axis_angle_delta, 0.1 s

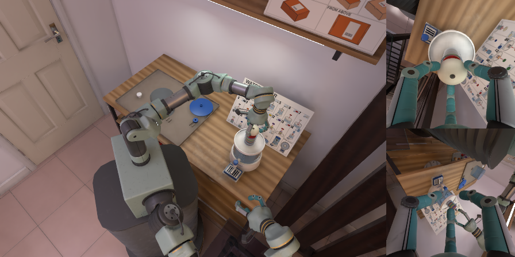R 355 -250 298, -1 77 -64, -1 64 77, 40, tips 0 -28 147, 24 14 147, -24 14 147. L 564 71 280, -1 1 -100, 1 100 1, 55, tips 0 38 146, 27 -16 147, -32 -18 146. Base. Camera 57 -494 1268, 20 55 -81, 94 -35 -2

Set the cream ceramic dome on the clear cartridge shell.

right position: 0.0 0.0 0.0; rotation: 0.91 0.41 0.02 0.1; gripper: 4.0; thumb: 0.0 -0.1 0.1; index: 0.0 0.0 0.0; middle: -0.1 0.0 0.0
left position: 0.0 -0.1 -1.7; gripper: 4.0; thumb: 0.0 -0.9 -0.2; index: -1.2 0.7 -0.4; middle: 1.1 0.7 -0.3
base: 0.0 0.0 0.0
